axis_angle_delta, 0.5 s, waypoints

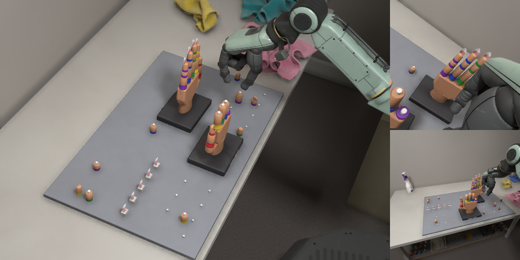R 498 -118 170, 1 0 -100, 95 -32 1, 13, tips 19 34 149, 20 79 151, 8 52 90, -13 49 79. Base. Camera 524 1120 1154, 3 -73 -69, -98 -14 10

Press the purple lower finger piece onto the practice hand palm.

position: -1.8 -10.9 -9.4; rotation: -0.12 0.16 -0.98 3.8; gripper: 1.2; thumb: 0.0 0.0 0.0; index: 0.0 0.0 0.0; middle: 0.0 0.0 0.0; ring: 0.0 0.0 0.0
base: 0.0 0.0 0.0
